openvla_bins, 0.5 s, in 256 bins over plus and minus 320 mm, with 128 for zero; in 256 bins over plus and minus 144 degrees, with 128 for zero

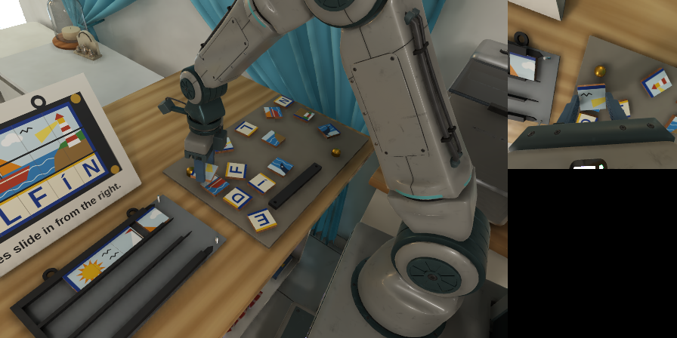R -112 -2 801, -9 71 70, 25 -66 71, 49. Camera 626, 9 -71 -70

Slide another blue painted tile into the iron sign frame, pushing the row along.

112 141 120 127 139 139 95
